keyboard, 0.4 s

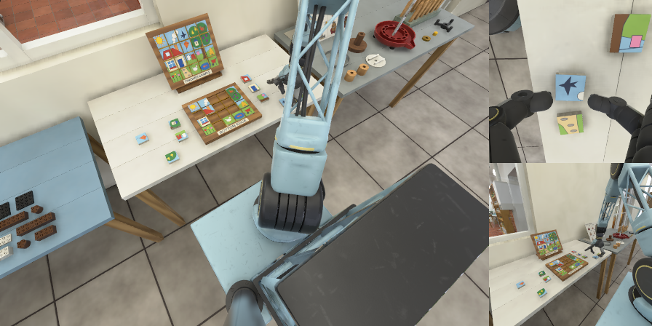R 207 767 761, -3 100 3, -47 -4 88, 47, tips 0 -36 158, 30 122 159, 0 34 160, -30 125 157. Camera 803, 0 89 46, 100 0 0

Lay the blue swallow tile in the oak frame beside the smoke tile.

> a1 f21 x1 index 0 -1 1 middle 0 -3 0
